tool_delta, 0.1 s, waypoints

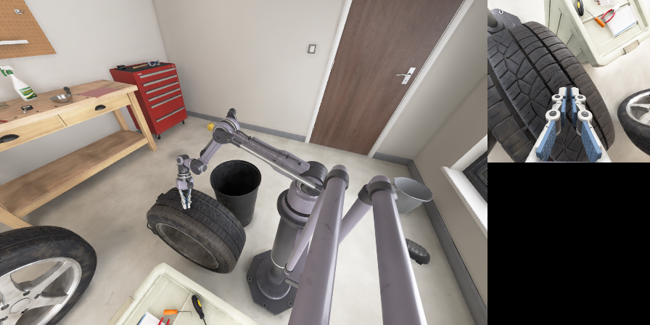R -298 711 503, 0 88 -48, -82 -28 -50, 5. Camera 1396, 0 64 76, 100 0 0

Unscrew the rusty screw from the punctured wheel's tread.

R495496509501498501495
